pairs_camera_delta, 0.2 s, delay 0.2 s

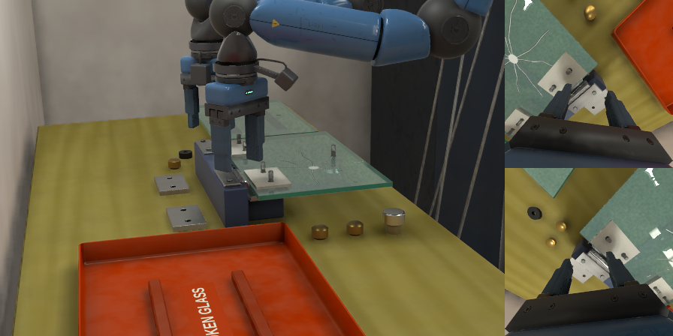R -77 -86 1459, 3 95 30, 93 9 -37, 63. L -21 -16 1226, 3 96 29, -66 24 -71, 63. Base. Camera 454, -3 -96 -30

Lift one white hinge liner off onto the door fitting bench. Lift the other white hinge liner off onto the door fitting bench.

R: position x=+24 y=-5 z=+16 rotation rx=-0.6 ry=-15.8 rz=-4.8 | L: position x=+29 y=+0 z=-4 rotation rx=+0.5 ry=+15.5 rz=+4.9 | base forward=+0 left=+0 turn_left=+0.0
